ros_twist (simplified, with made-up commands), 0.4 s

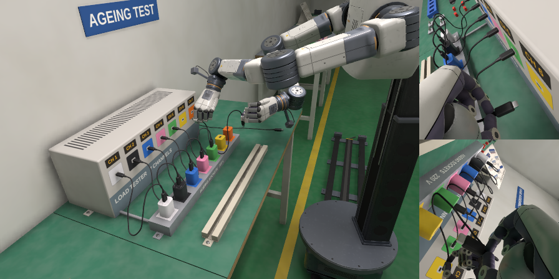R 519 143 165, 98 -15 -12, 15 99 0, 0, tips 17 37 107, 19 51 109, 7 45 63, -10 44 56, -22 42 51. L 675 133 128, 18 -6 -98, -30 -95 0, 0, tips 17 -35 107, 19 -49 108, 7 -46 62, -10 -44 55, -22 -42 51. Base. Camera 464 1112 608, 16 -86 -49, -99 -14 -7

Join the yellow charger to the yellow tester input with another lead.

right_twist: {linear: {x: 0.013, y: -0.004, z: -0.030}, angular: {x: -0.01, y: 0.00, z: 0.01}}
right_gripper: {position: 0.000}
right_thumb: {thumb_x: 0.000, thumb_y: -0.002, thumb_z: 0.000}
right_index: {index_x: 0.000, index_y: 0.000, index_z: 0.002}
right_middle: {middle_x: 0.000, middle_y: 0.000, middle_z: -0.003}
right_ring: {ring_x: 0.000, ring_y: 0.000, ring_z: 0.000}
right_little: {little_x: -0.001, little_y: 0.000, little_z: -0.003}
left_twist: {linear: {x: 0.001, y: 0.000, z: -0.008}, angular: {x: 0.00, y: 0.00, z: 0.00}}
left_gripper: {position: 0.000}
left_thumb: {thumb_x: 0.000, thumb_y: 0.000, thumb_z: 0.000}
left_index: {index_x: 0.000, index_y: 0.000, index_z: 0.000}
left_middle: {middle_x: 0.000, middle_y: 0.000, middle_z: 0.000}
left_ring: {ring_x: 0.000, ring_y: 0.000, ring_z: 0.000}
left_little: {little_x: 0.000, little_y: 0.000, little_z: 0.000}
cmd_vel: {linear: {x: 0.000, y: 0.000}, angular: {z: 0.000}}
